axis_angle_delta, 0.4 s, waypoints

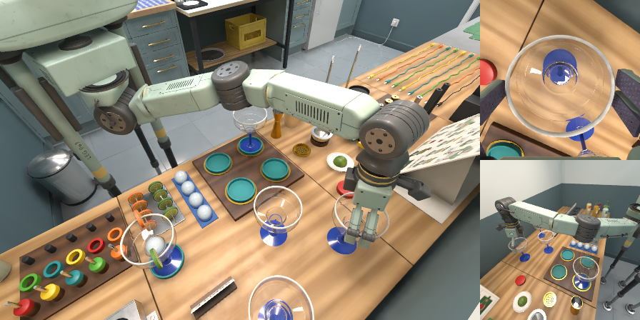R 907 158 134, 13 3 -99, 26 -97 0, 120. Base. Camera 872 -185 605, -46 49 -74, 76 64 -5

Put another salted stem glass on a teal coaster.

position: 0.0 0.0 0.0; gripper: 10.6
base: 0.0 0.0 0.0
